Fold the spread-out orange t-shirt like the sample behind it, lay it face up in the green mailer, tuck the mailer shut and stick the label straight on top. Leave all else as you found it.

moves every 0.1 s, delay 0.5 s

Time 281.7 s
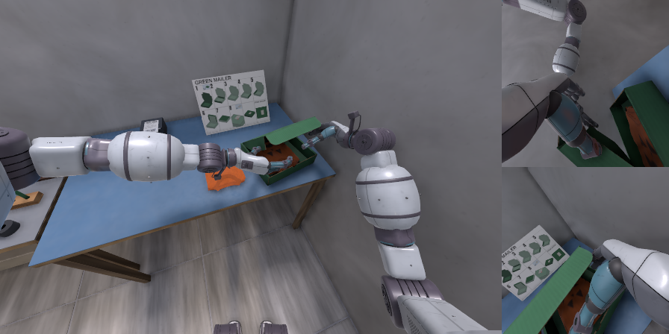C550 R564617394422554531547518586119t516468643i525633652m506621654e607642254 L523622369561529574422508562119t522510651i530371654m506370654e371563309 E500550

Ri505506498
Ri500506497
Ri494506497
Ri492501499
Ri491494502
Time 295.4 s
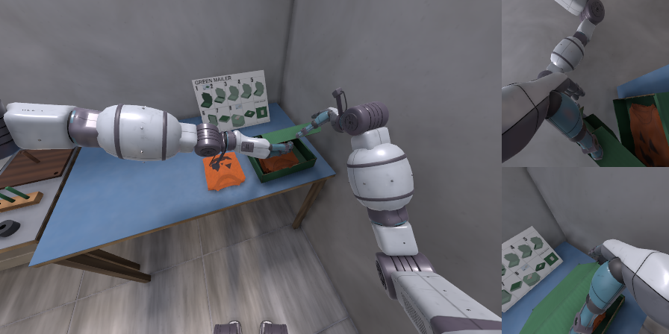C550 R560607397436568535559516579119t516468643i532650644m500629654e607637269 L522612374556542571418518554119t523514652i530371654m506370654e374545314 E500550

Rm503491500
R497500499500499501500m499491500
Rm495490501
Rm493488501
Rm493486501
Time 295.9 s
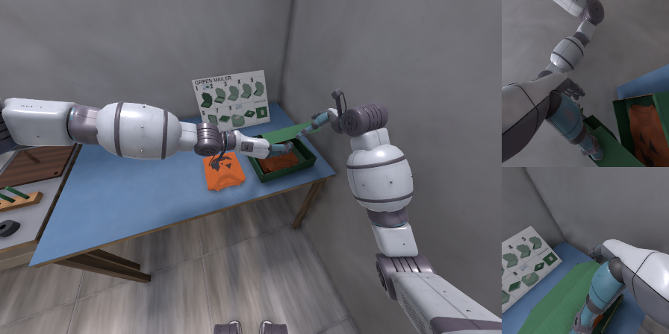C550 R560608397436568535560516578119t516468643i532650644m509632655e607637268 L522612374557543571418517555119t521514652i530371654m506370654e374543314 E500550

Rm496486502
Rm501488502
Rm507490503 Lt498491502
Rm507491503 Lt498491501
R496502499m507492503 Lt497492501
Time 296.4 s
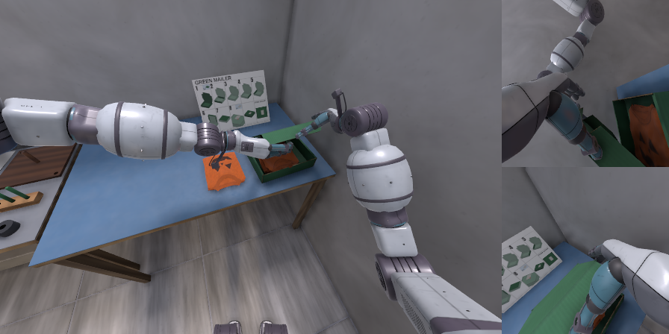C550 R560607397436568535560516578119t516468643i532650644m503631654e607637268 L522612374557543570418518555119t522513652i530371654m506370654e374543314 E500550

R496502499m507491502 L503501500t498493501
R497502498m507490501 Lt497495501
R497503498501499501500m504489501 L504502499
R498503497m500490501 L504502498499502499500
R498505496501498501500m496490501 L504504497t499494501
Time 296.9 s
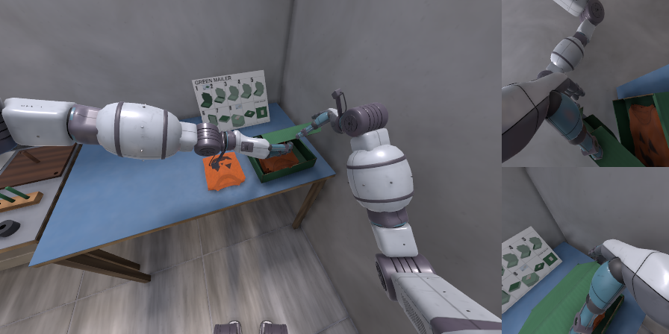C550 R560607397436568535560516578119t516468643i532650644m505631655e607637268 L522612374557543570418518555119t522514651i530371654m506370654e374543314 E500550

R498505496502498501500m493489501 L503504498
R498506496m493489501 L503505498t500494501
R498506496502499500500m495488501 L504504498
R499506496m499488501 L504504498
R499507495501499501500m504488501 L504504497
